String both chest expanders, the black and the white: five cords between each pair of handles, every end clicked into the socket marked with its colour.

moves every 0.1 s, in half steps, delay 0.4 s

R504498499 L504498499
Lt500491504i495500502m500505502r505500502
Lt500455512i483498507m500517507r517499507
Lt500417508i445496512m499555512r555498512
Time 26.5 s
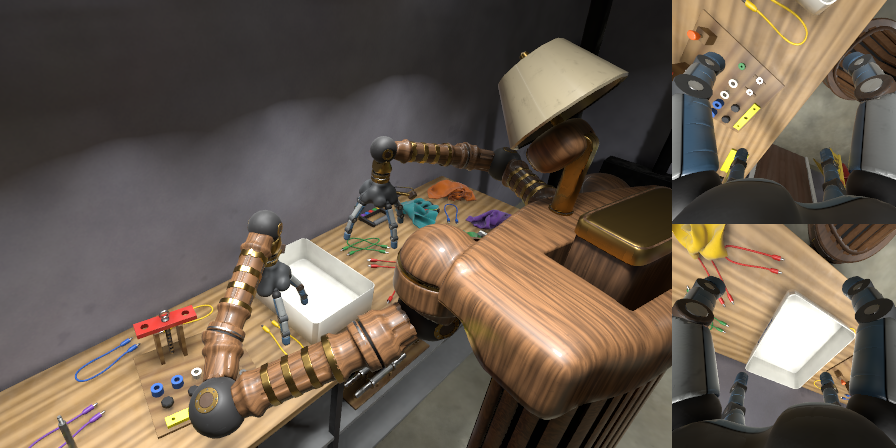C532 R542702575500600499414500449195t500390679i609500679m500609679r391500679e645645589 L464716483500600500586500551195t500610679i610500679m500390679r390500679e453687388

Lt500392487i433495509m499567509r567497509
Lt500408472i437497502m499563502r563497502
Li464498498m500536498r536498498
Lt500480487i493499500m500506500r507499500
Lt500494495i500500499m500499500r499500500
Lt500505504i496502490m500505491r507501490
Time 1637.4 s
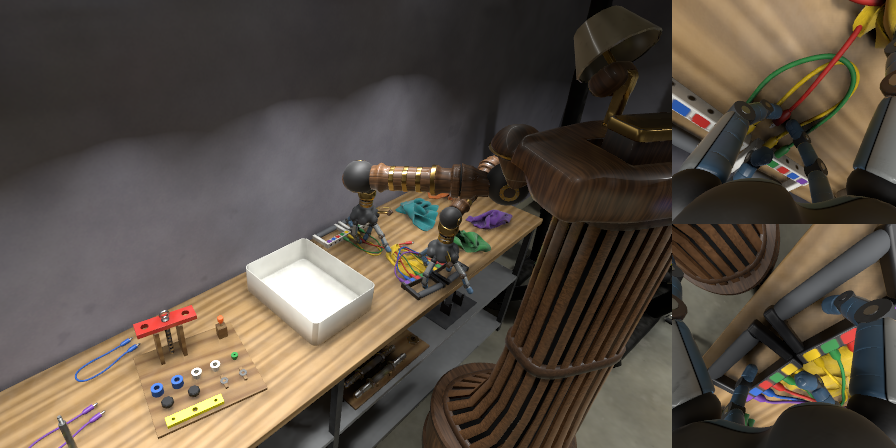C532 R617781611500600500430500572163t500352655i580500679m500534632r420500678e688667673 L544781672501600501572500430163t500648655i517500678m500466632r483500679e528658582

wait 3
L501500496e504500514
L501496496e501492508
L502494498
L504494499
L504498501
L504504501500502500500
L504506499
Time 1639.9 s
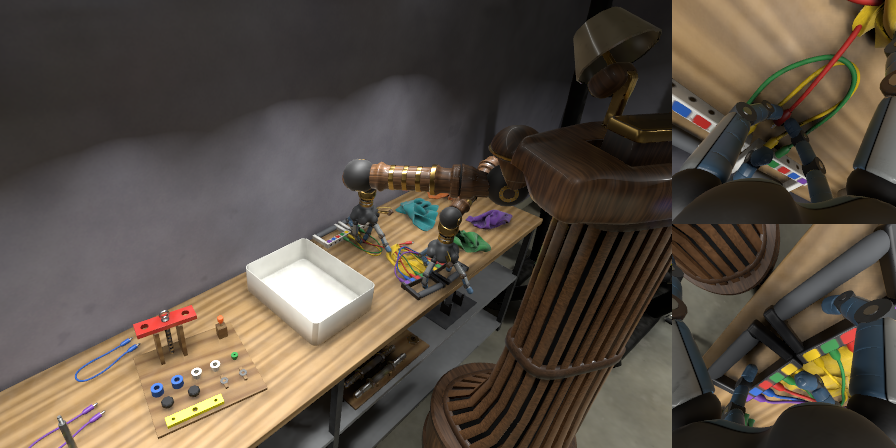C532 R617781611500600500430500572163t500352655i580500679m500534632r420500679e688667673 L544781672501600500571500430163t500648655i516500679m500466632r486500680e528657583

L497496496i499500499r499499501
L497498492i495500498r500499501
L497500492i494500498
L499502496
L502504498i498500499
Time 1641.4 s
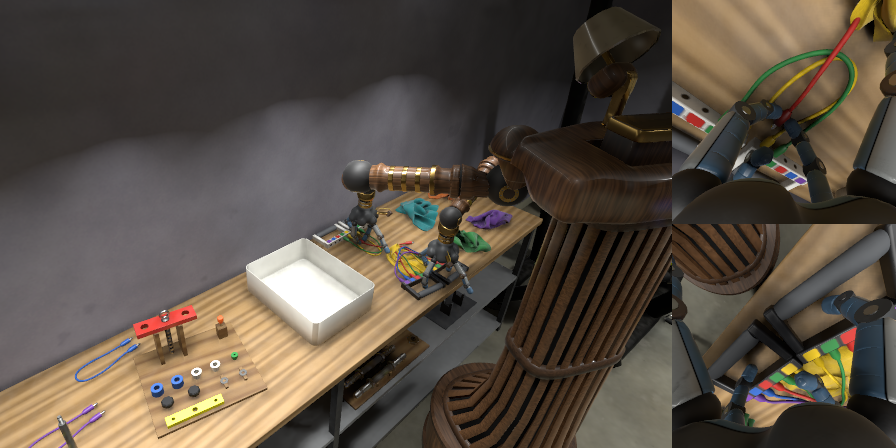C532 R617781611500600500430500572163t500352655i580500679m500534632r420500679e688667673 L543782670500600500571500430163t500648655i517500679m500466632r486500679e527658582

Li498500499r495501500
hold
L502502498r513500494
Li485500492r515500492
Lr516500491
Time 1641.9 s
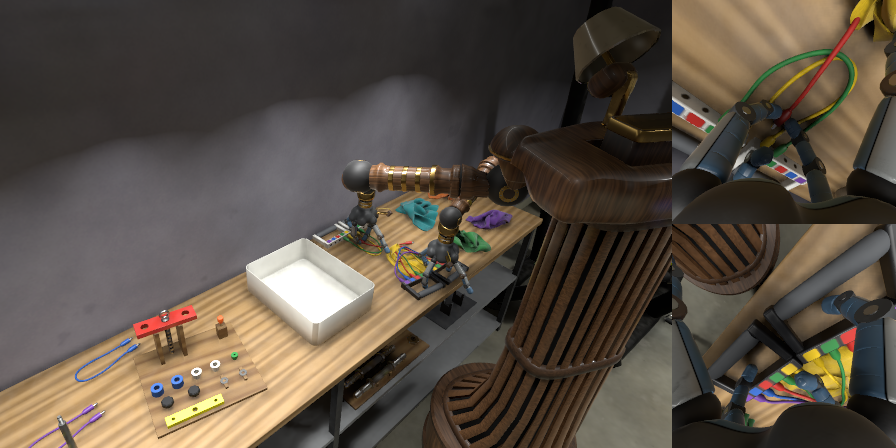C532 R617781611500600500430500572163t500352655i580500679m500535632r420500678e688667673 L543782670500600500571500430163t500648655i517500679m500466632r486500679e527658582

Li484500491r516499490
Li485500492
hold
Lr516500490
hold
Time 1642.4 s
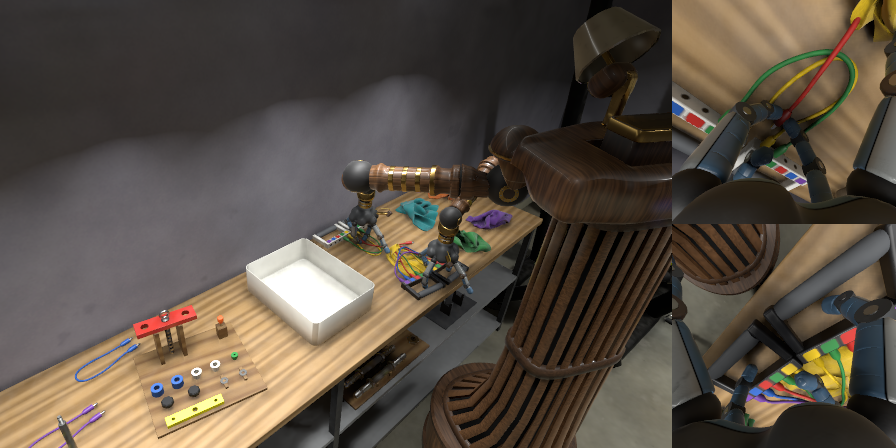C532 R617781611500600500430500572163t500352655i580500679m500534632r420500678e688667673 L543782670500600500571500430163t500648655i516500679m500466632r488500677e527658582

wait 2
L502492498
L502484498
L504478499
L504478499
L502486498e501488506
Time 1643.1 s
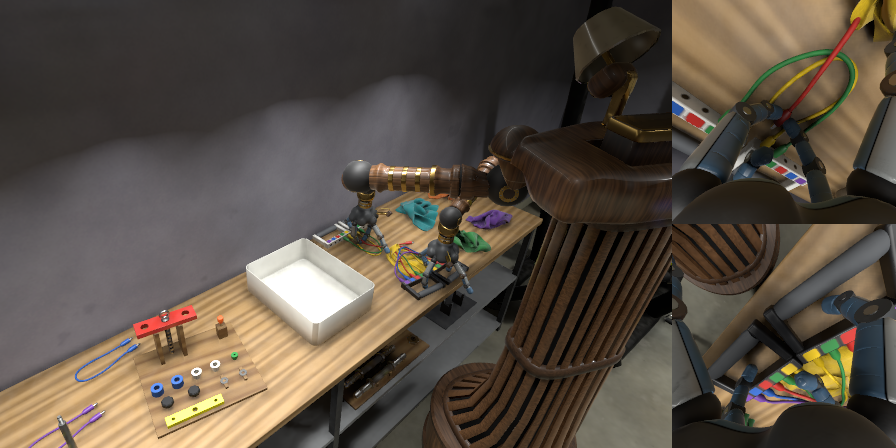C532 R617781611500600500430500572163t500352655i580500679m500534632r420500678e688667673 L543781670501600500571500430163t500648655i516500679m500466632r489500677e527658581

L502494498e503498510
hold
hold
hold
hold
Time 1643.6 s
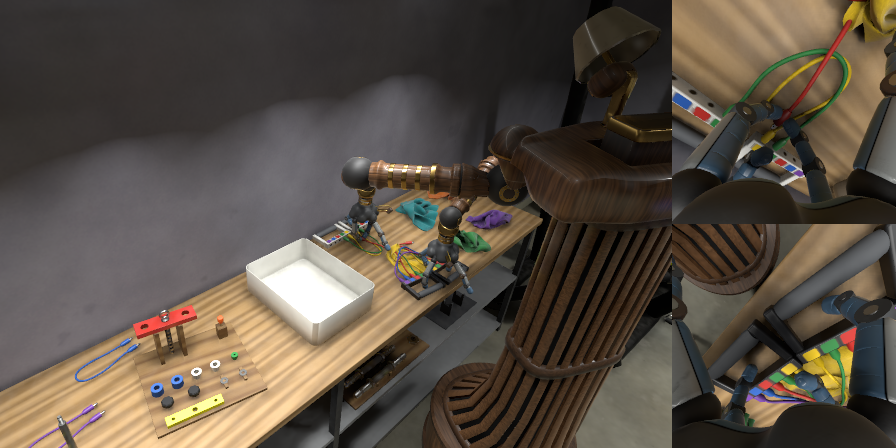C532 R617781611500600500430500572163t500352655i580500679m500534632r420500679e688667673 L542778670500600500571500430163t500648655i516500679m500466632r489500677e527655581

hold
R494500503
R485500508
R481498511 L500494498500498502500
R481498509i500501500 L498492498500496502500
R481498509r500501501 L496490499500494500500
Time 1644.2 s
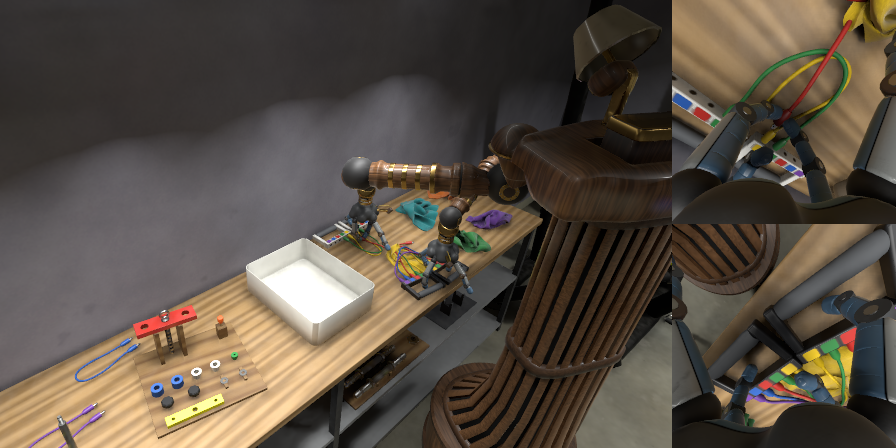C532 R616781611500600500430500572163t500352655i580500679m500534632r420500678e688666673 L543778670500600500571499430163t500648655i516500679m500466632r489500677e527655581

R481498509r501502501 L496488499500492500500
R481498509r502503501 L494488499500492500500
R481498509r504504501 L494488499500492500500
R481500511r504504500 L494488499500490500500
R481500511r504503499e489498494 L494488499500490500500
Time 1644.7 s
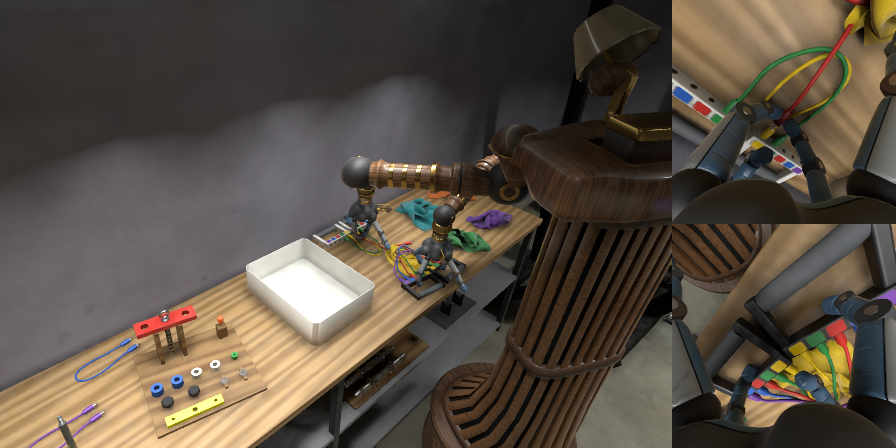C532 R611781614500600500430500572163t500352655i580500679m500534632r419499679e686667672 L542776670500600500574500432163t500648655i516500679m500466632r489500677e527654581

R481498511r503502499 L494488499500492500500
R479498511r501500498 L494486499500492502500
R481498509i499501500r498498499 L494486499500492502500
R483498509r496497499 L494488499500492500500
R491498505i499502500r494497500
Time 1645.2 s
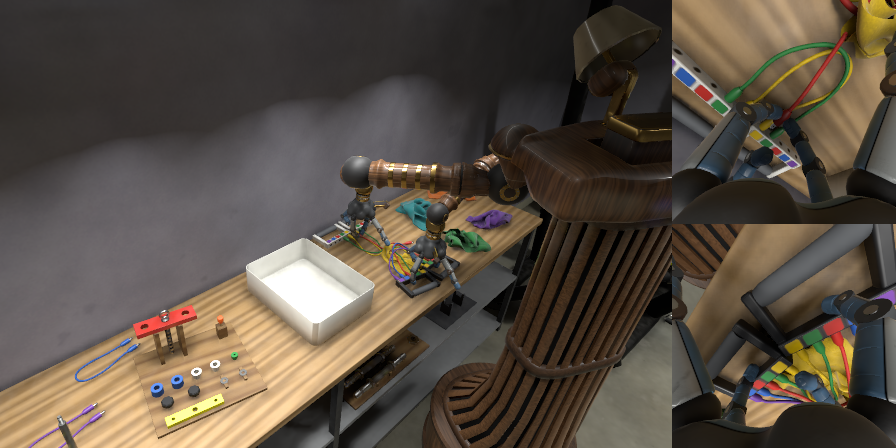C532 R605782617500600500430500572163t500352655i580500679m500535632r422502679e684667670 L539774670500600500579500439163t500648655i516500679m500466632r489500677e526653580

Rr494499501
Ri500502500r497501502
Ri501501501r501503502
Rr504503501 L502496498
Ri501500500r508504500
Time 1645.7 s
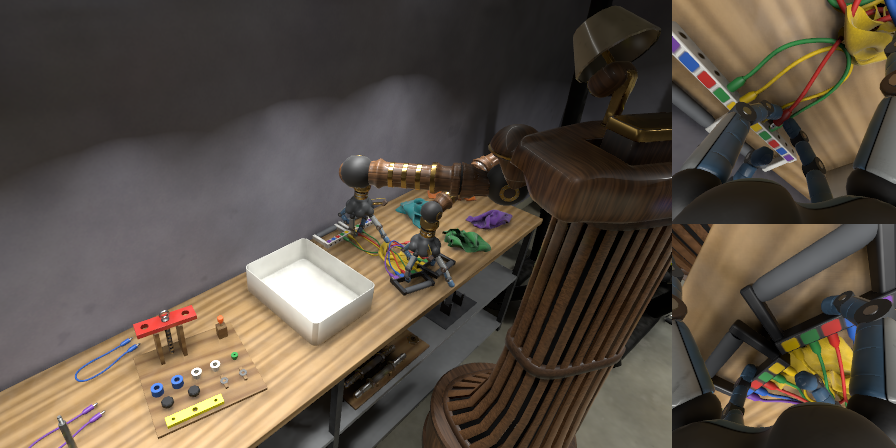C532 R601781619500600500430500572163t500352655i579500679m500534632r419498678e682667668 L537772670500600500583500444163t500648655i516500679m500466632r489500677e526652579

Ri501499500r508504499
Ri501498499r507504498
Ri500499499
Ri499500499r500501499
Rr495499500
R500498500r490497501
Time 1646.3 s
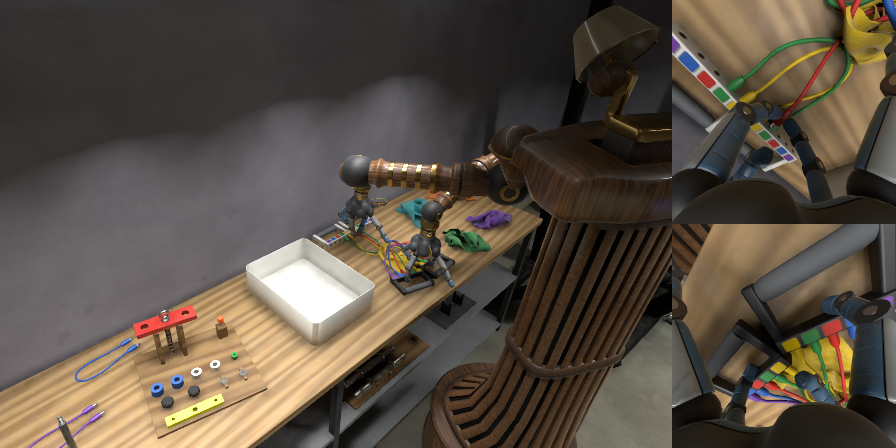C532 R601781619500600500430500572163t500352655i580500679m500534632r422501679e682667669 L537771670500600500583500444163t500648655i516500679m500466632r489500677e526652578

R494498503r490495501 L502498498500496502500e503500506
R486498504i500501501r492495501 L499498494502494502500e501498504
R481500507i501502501r498498501 L494500489502488502500
R481500507i501503501r505503500 L489502483501480504500
R481498509i501504501r511509500 L485500482503476504500
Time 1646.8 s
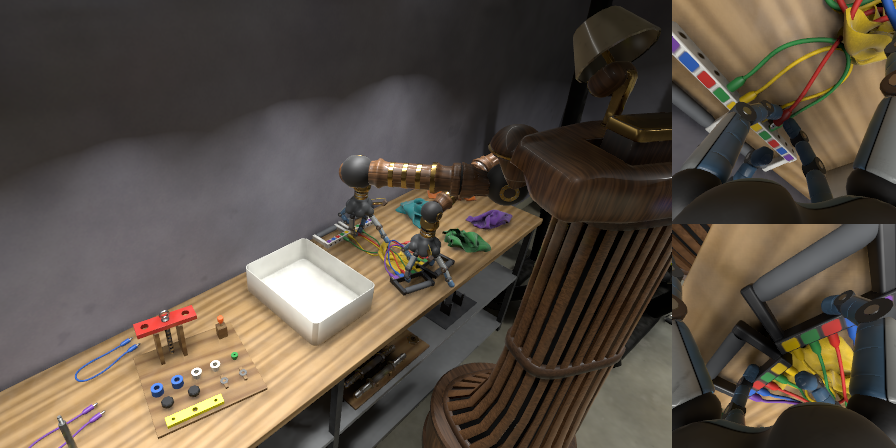C532 R600781619500600500430500572163t500352655i579500678m500534632r421501678e682667668 L537772670500600500583500444163t500648655i516500679m500466632r489500677e526652578

R483498507r513512500 L485502478503476504500
R481498509i500503500r513512499 L484502476503474506500
R481498509i499502499 L485502478503474506500e499502490
R481498509i499501499r503501499 L485502478501474504500e499502490
R481498507i498499498r494493499 L485502480501474504500e499504492
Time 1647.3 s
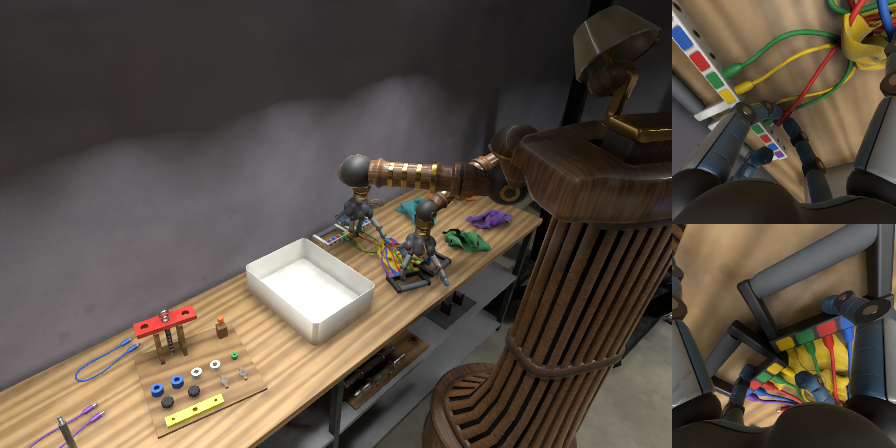C532 R596781621500600500430500572163t500352655i580500679m500534632r418498679e680668666 L534772667497600501590503457163t500648655i516500679m500466632r489500677e525651576

R483500507i499497499r485487499 L484502490501482504500e499506494
R483498509i500496499r482487499 L484496500e501502506
Ri502497501r483489498 L484496504500498502500
R500496500i503500501r489496499 L483494507500496502500
Ri503504502r501504501 L485496506500496502500
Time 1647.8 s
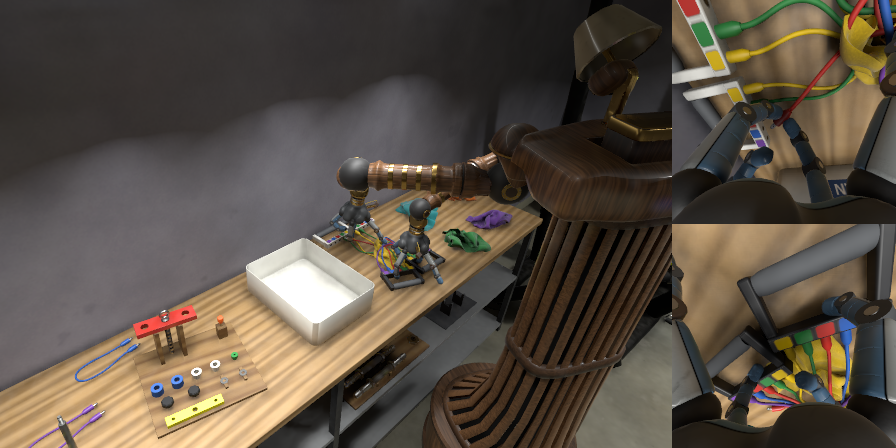C532 R590782624500600500430501572163t500352655i579501678m500534632r428505678e677669663 L529774662493600501598507481163t500648655i516500679m500466632r489500677e524651571

R502498498i501504501r509508502 L485496506500496502500
Ri499503500r512508502 L482496505500496502500
Ri496503499r518511501 L484498504
Ri495502499r518512500 L484498504502496502500
Ri494502499r517511499 L484496504
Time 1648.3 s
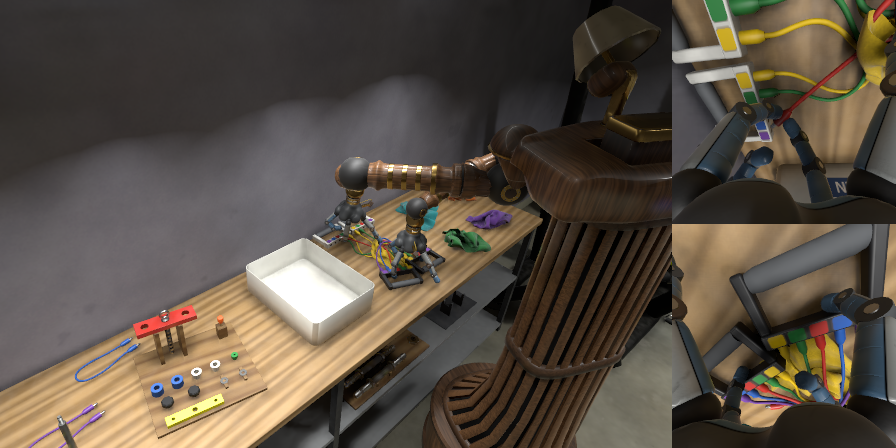C532 R587781625500600500430500572163t500352655i581498679m500534632r408492677e676669663 L524773663491600501599509486163t500648655i516500679m500466632r489500677e524651571

Ri496500499r509506499 L490496503500498502500
Ri498499500r496497501
Ri502497501r483488500
Ri505498501r482487500 L502496498
Ri503499501r484491499
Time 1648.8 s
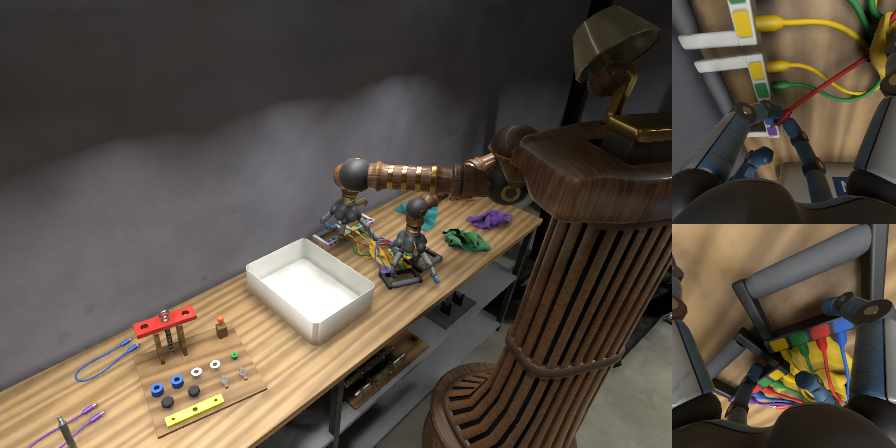C532 R587782625500600500430500572163t500352655i578501678m500534632r431507679e676669663 L519773665490600501599510489163t500648655i516500679m500466632r489500677e524652572

Ri502501500r497500500
Ri500501500r503504500
Rr506504500
hold
hold
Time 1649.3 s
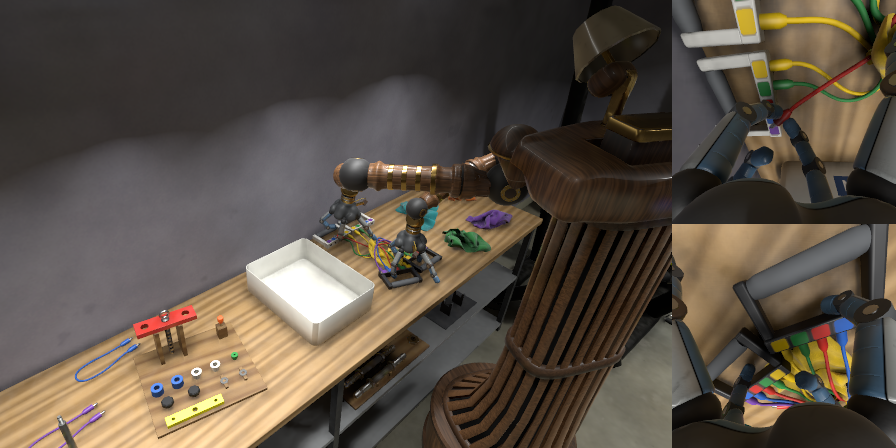C532 R587781625500600500430500572163t500352655i580499679m500534632r416496679e676669663 L519773665490599501599510490163t500648655i517500679m500466632r489500677e524652572

hold
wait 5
L502498500504492499500
L502498502508482499500
L503496504512474498500e499508490
L505496507516470498500
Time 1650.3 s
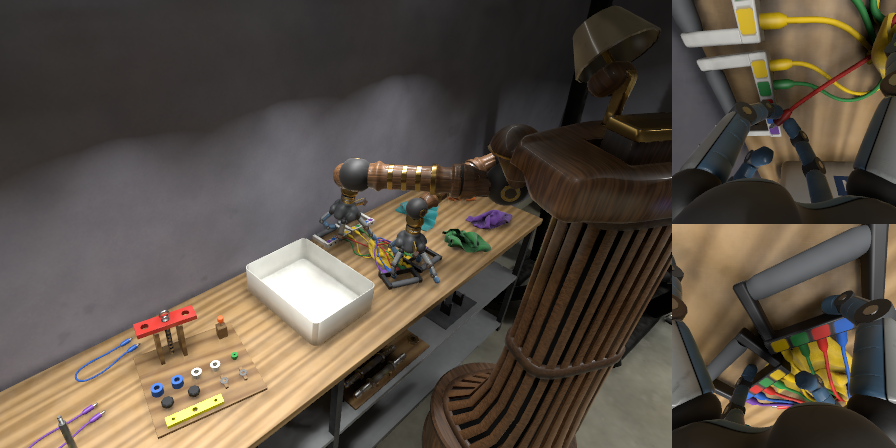C532 R587781625500600500430500572163t500352655i580500679m500534632r420500679e676669663 L519773665490599501599510490163t500648655i517500679m500466632r489500677e524652572

L505496505518468497500
L505498505516466498500
L505498505516466498500
L505498505516468500500e499516482
L503498506516468500500
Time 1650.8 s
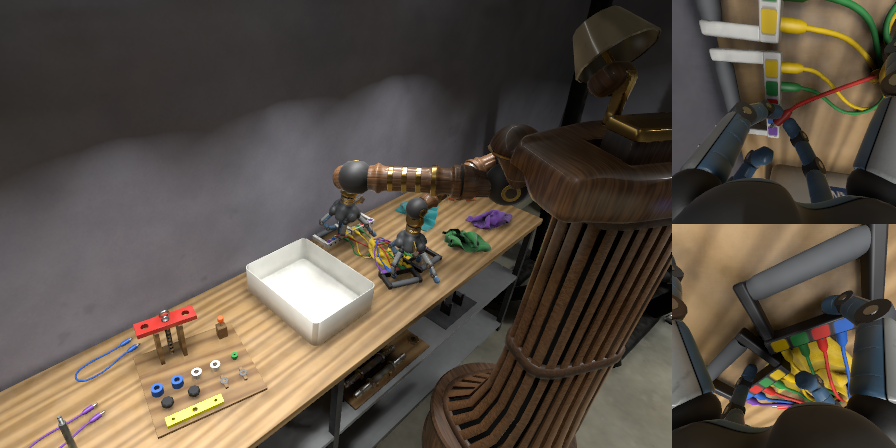C532 R587781625500600500430500572163t500352655i580500679m500534632r420500679e676669663 L519773666490599508599509509163t500648655i517501679m500466632r489500677e524653569

L505498505516470498500
L503504504512480498500
L502510502508490501500
hold
L504502499500498500500
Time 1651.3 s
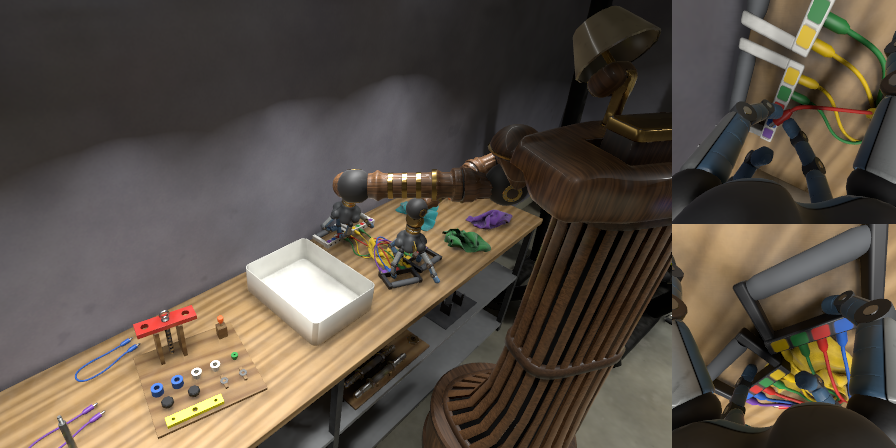C532 R587781625500600500430500572163t500352655i580500679m500534632r420500679e676669663 L519773669488597519591504541163t500648655i516501679m500466632r489499677e523657562

hold
hold
L502496498
hold
hold
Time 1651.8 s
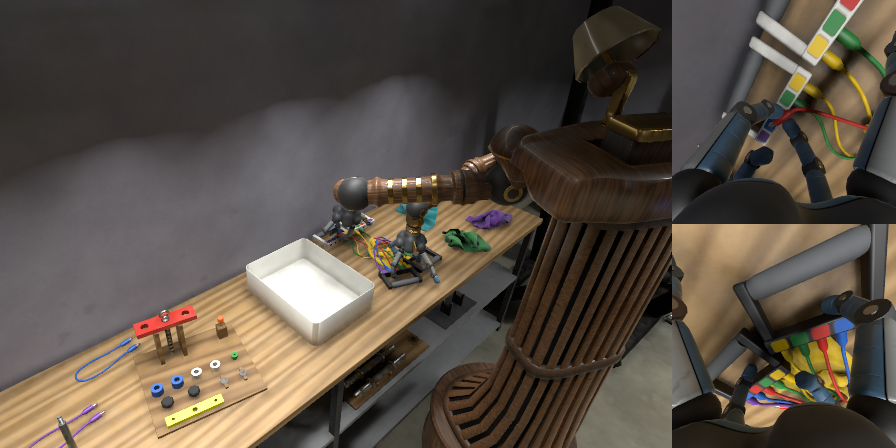C532 R587781625500600500430500572163t500352655i580500679m500535632r420500679e676669663 L519775670486596523586500551163t500648655i516501679m500466632r489499677e524661559

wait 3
L502498498504492499500e501502504
L500498498506486499500
L500498498506490499500
L502500498504494499500
L502504500504496501500
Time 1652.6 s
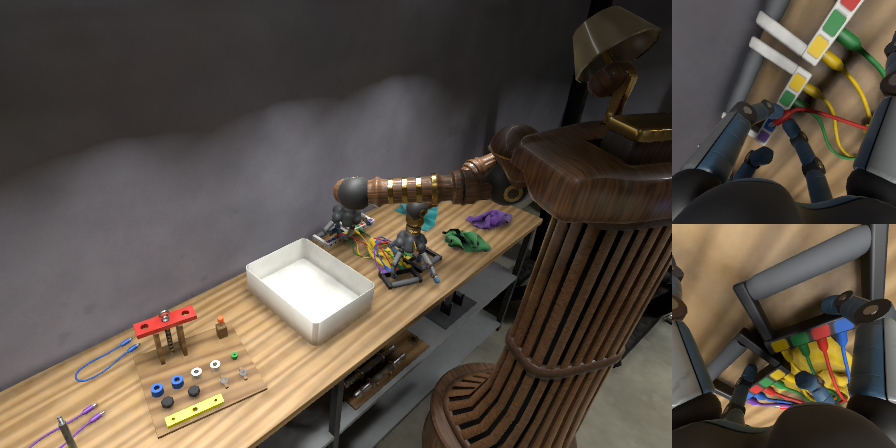C532 R587781625500600500430500572163t500352655i580500679m500534632r420500679e676669663 L519775670486596523586500552163t500648655i516501679m500466632r489499677e524661559

L504504499505500503500
L504504497
L502506498504500501500
L502508498504500501500
L502510498502500502500
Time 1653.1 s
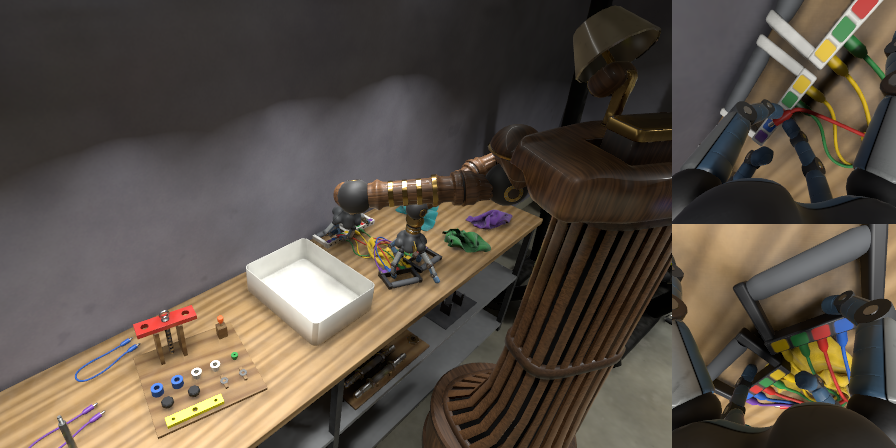C532 R587781625500600500430500572163t500352655i580500679m500534632r420500679e676669663 L519776670485595527581497558163t500648655i516501679m500466632r489499677e524663557

L504510497502500502500
L504512497
Li483498491r513501492
Li481498490r510501494
Lr509501495
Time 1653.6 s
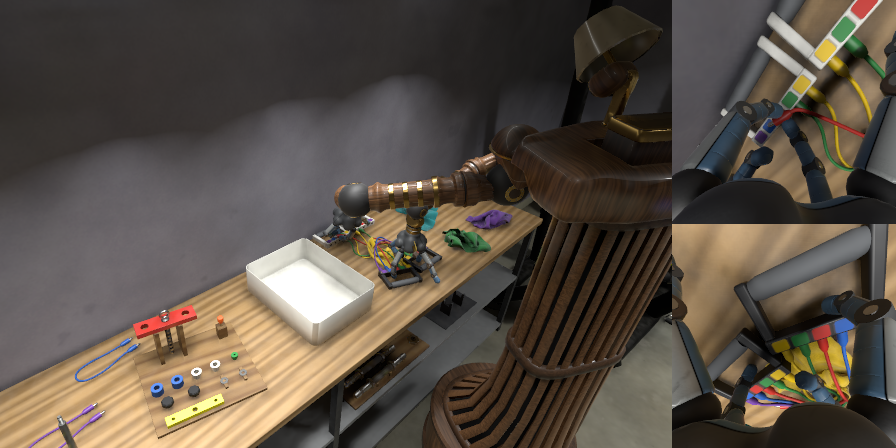C532 R587781625500600500430500572163t500352655i580500679m500534632r420500679e676669662 L519776670483594530582497558163t500648655i517502679m500466632r490499676e524664555

hold
L502508498i480498489
L502502498
L502496498
L502492498
L502488498
L504488499
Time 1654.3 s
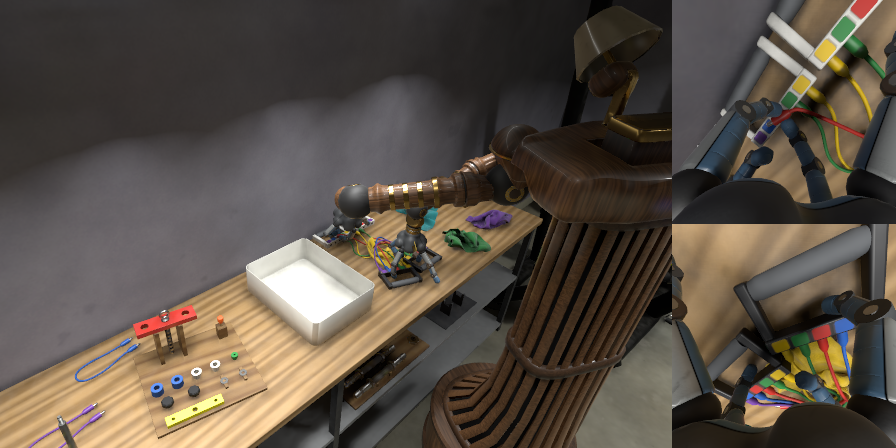C532 R587782625500600500430500572163t500352655i580500679m500534632r420500679e675669662 L519776670483594531582496557163t500648655i519502680m500466632r492499675e524665554

Li483498490r513502492
Li484498491
hold
Lr514502491
hold
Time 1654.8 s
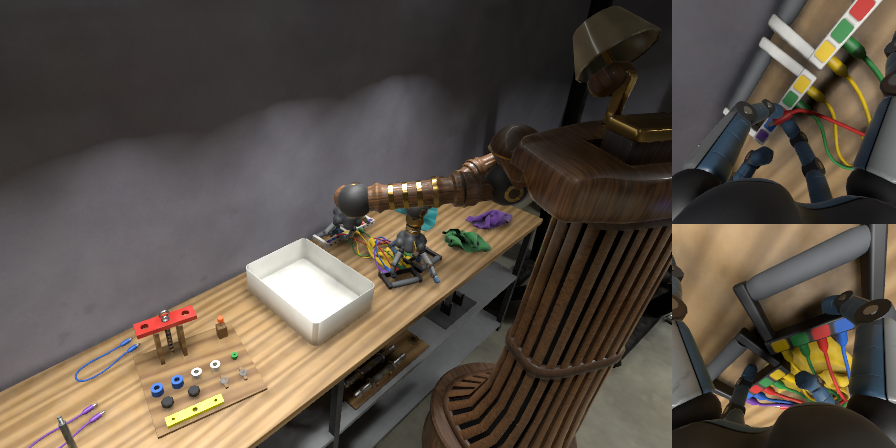C532 R587781625500600500430500572163t500352655i580500679m500534632r420500679e676669663 L519775670483594530582497558163t500648655i516502679m500466632r489498677e524664554

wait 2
L502498500497492496500
L500500500497486494500e501500522
L502502500497488494500
L502502498499492496500
L502502498502496500500
L502502498505500503500
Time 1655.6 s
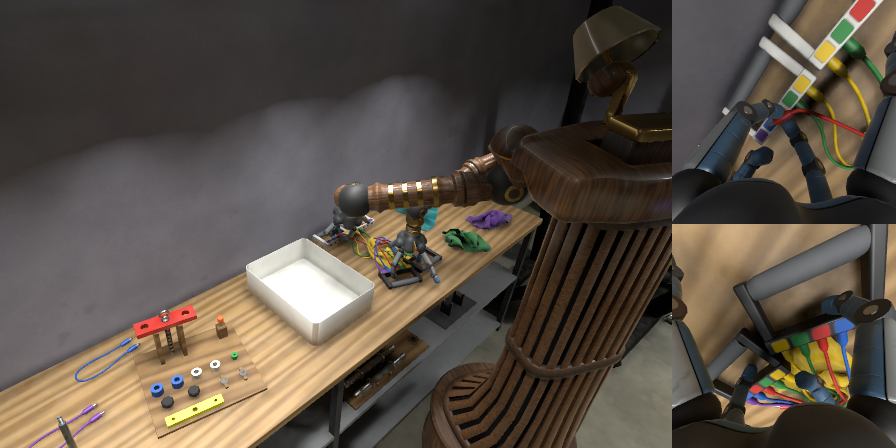C532 R587781625500600500430500572163t500352655i580500679m500534632r420500679e676669663 L519775670483594529580496560163t500648655i516502679m500466632r489498677e524664554

L504504497
L504508497504500501500
L502510498505500503500
L502512498
L502512498502500502500
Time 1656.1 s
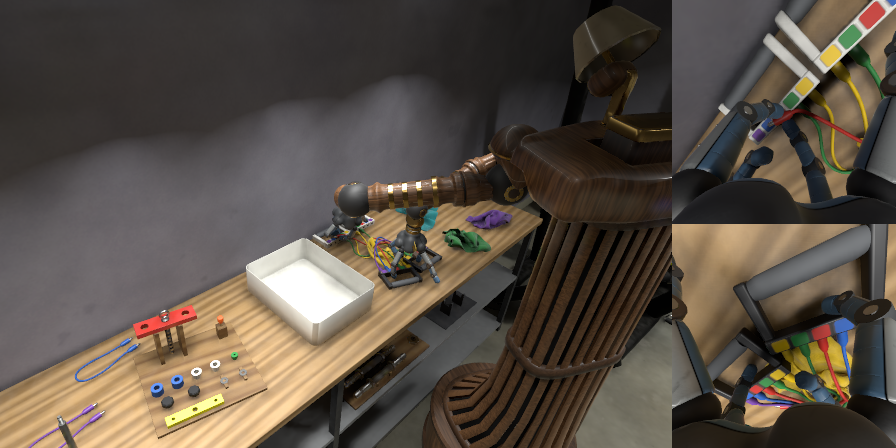C532 R587781625500600500430500572163t500352655i580500679m500534632r420500679e676669663 L519776670483594529576494564163t500648655i516502679m500466632r489498676e524665555

L502514498502500502500i482497490r511502494
L502514498502500502500r510502495
Li480497489r508502496
L502514498500500500500
hold
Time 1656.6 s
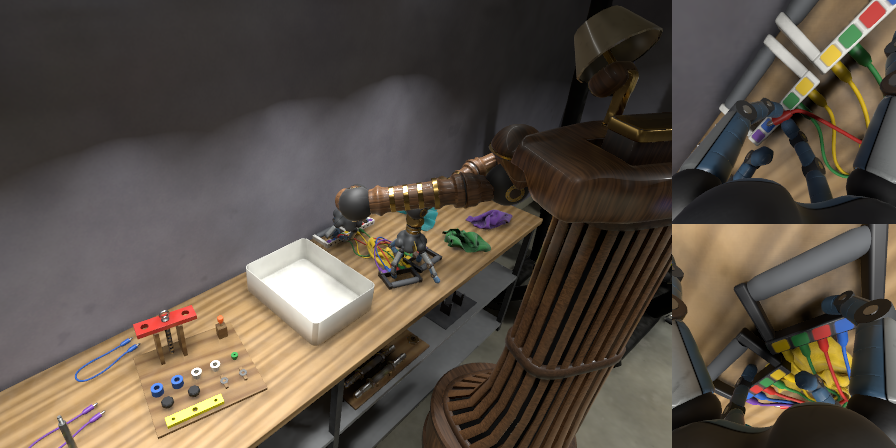C532 R587781625500600500430500572163t500352655i580500679m500534632r420500679e675669662 L519776670481593532576494564163t500648655i518503679m500466632r491499674e524667553

hold
L502506498
L502498498
L502492500
L502488500
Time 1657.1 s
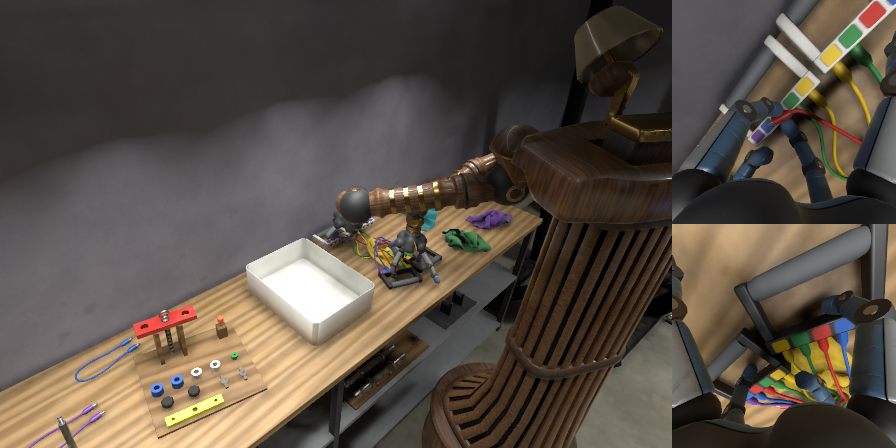C532 R587781625500600500430500572163t500352655i580500679m500534632r420500679e675669662 L519777670480592534577493564163t500648655i519503679m500466632r492499674e525668552

L504490497
L504492497i484497491r513502492
hold
Lr514502491
Li485498492
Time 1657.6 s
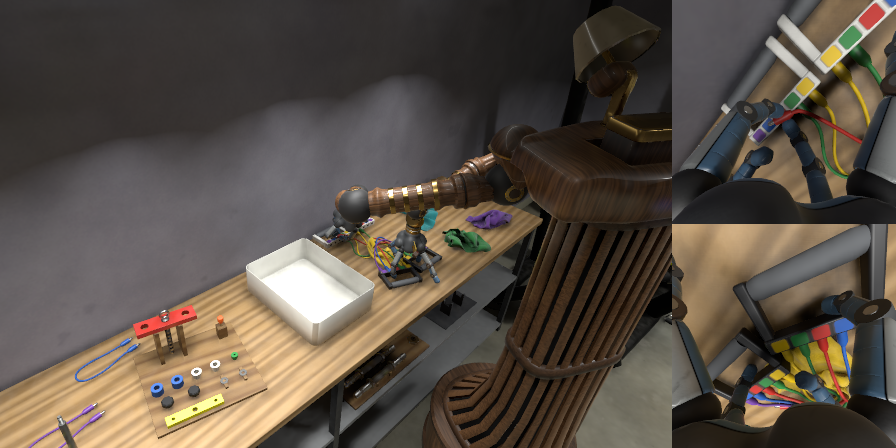C532 R587782625500600500430500572163t500352655i580500679m500534632r420500679e676669663 L519776670481592533577493564163t500648655i516503678m500466632r488499677e524667551

Lr515502491
hold
hold
hold
hold
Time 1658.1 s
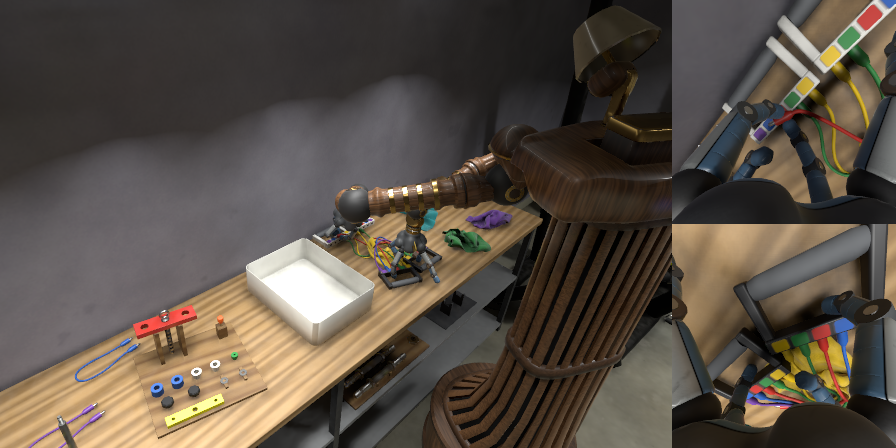C532 R587781625500600500430500572163t500352655i580500679m500534632r420500679e676669663 L519775669481592533577493564163t500648655i515503678m500466632r488499677e524667551

L502498502493498497500e499492522
L500498502489496492500
L500498502489498492500
L500498502489498494500
L502498500495498497500
L502502498502500500500e501502506
L502504498505500503500
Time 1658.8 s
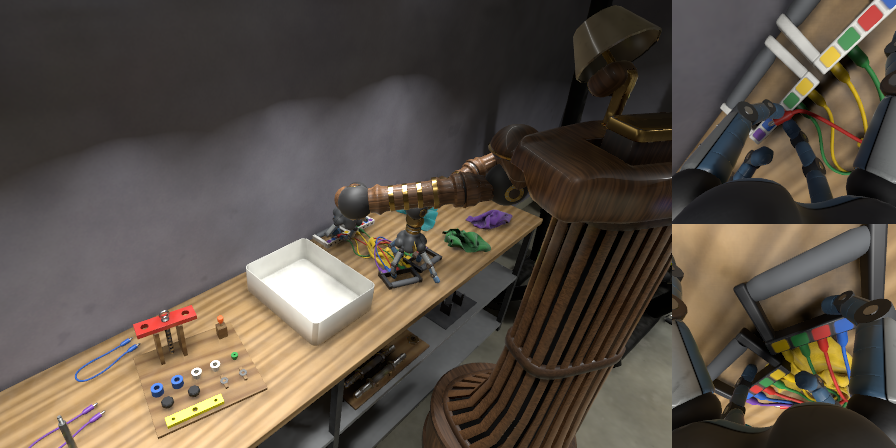C532 R587781625500600500430500572163t500352655i580500679m500534632r420500679e676669662 L519775670484595528575494566163t500648655i515503679m500466632r488499677e524665556

L502504498
L504508497504500501500
L504510497505500503500
L504512497505500503500
L502514498
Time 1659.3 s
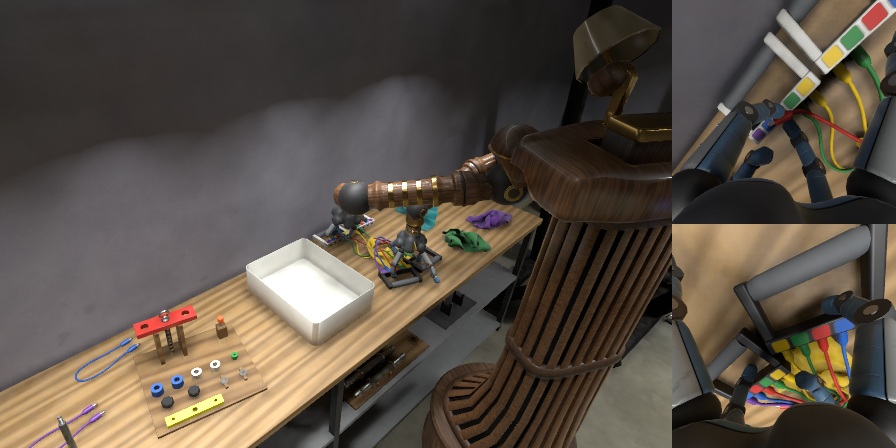C532 R587781625500600500430500572163t500352655i580500679m500534632r420500679e676669662 L519776670485595526575494566163t500648655i515503679m500466632r488499677e524664557

L502514498502500502500r513502493
L502514498i482497490r511502494
L504514497502500500500i481497490r509502495
L502516498502500500500i480496489r508502496
hold
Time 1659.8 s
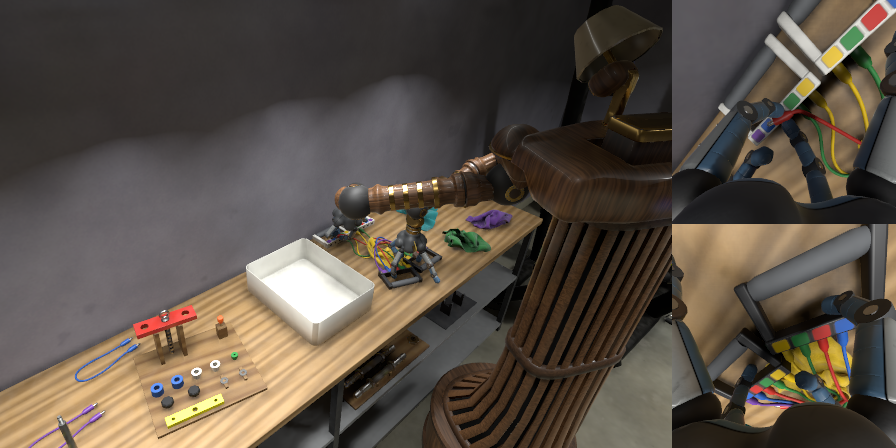C532 R587781625500600500430500572163t500352655i580500679m500534632r420500679e675669662 L519776670483594530575493566163t500648655i517504679m500466632r490499675e524666555

hold
L502506498
L502500498
L502494498
L504488497
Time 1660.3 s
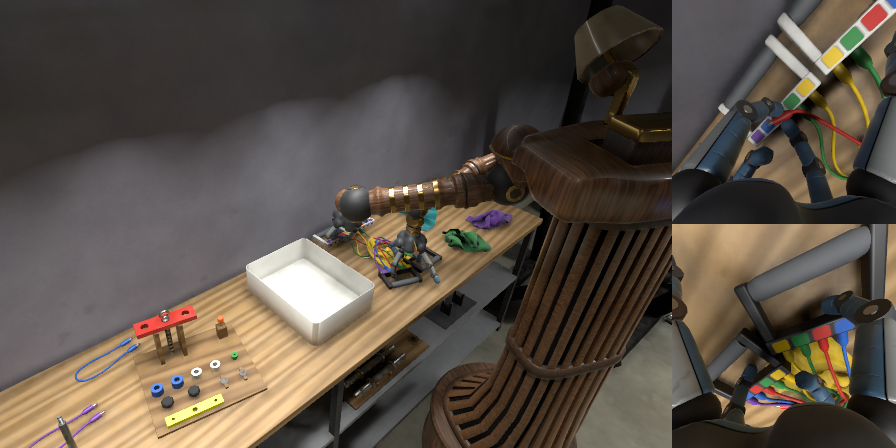C532 R587781625500600500430500572163t500352655i580500679m500534632r420500679e675669662 L519777670482593532575492565163t500648655i518504680m500466632r491499674e524667553

L504488499
Li484497491r513502492e499496508
hold
L502498498r514502491
hold
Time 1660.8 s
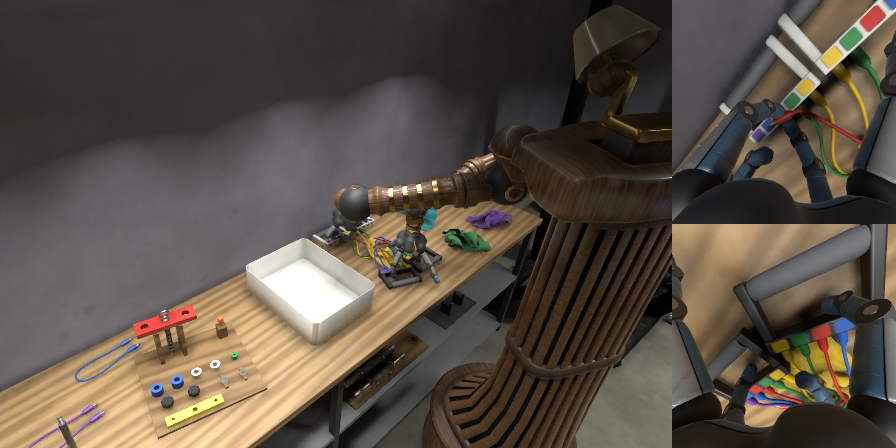C532 R587782625500600500430500572163t500352655i580500679m500534632r420500679e676669662 L519776670482593531575492565163t500648655i515503679m500466632r488499677e524667552

hold
Li485498492r515502491
hold
hold
Li483497490r516501490
